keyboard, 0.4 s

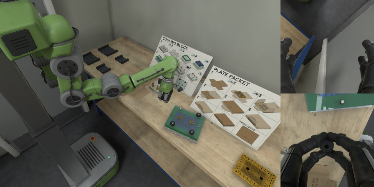R 149 718 663, 0 100 0, -55 0 -83, 0, tips 19 -5 146, 18 6 146, -18 4 145, -18 -7 145. L -720 841 1043, 0 100 0, -100 0 1, 126, tips 18 74 147, 18 -74 147, -18 -74 147, -18 74 147. Base. Camera 832, 0 71 70, 100 0 0

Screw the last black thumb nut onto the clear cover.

R> d40 r13 s17 q25
